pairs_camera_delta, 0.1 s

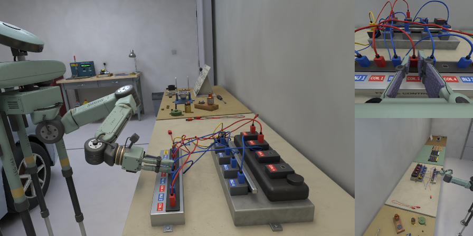R -31 157 781, 98 19 6, 1 28 -96, 18. Base. Camera 447, -8 -95 -29

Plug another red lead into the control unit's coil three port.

position x=+0 y=+0 z=+0 rotation rx=+0.0 ry=+0.0 rz=-0.1 grip=+13 | base forward=+0 left=+0 turn_left=+0.0
